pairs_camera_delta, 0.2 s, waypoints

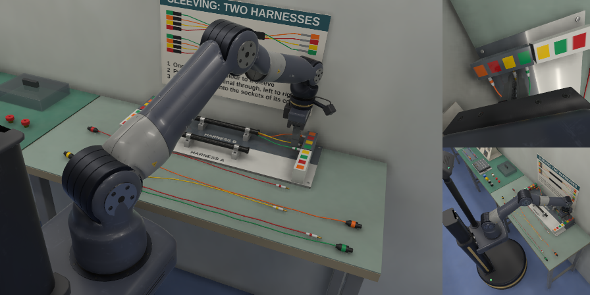R 220 -17 1219, -4 84 55, -35 50 -79, 5. Base. Camera 691, 6 -83 -55

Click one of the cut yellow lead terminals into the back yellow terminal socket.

position x=+7 y=+2 z=-2 rotation rx=+0.0 ry=+0.1 rz=-0.2 grip=-5 | base forward=+0 left=+0 turn_left=+0.0
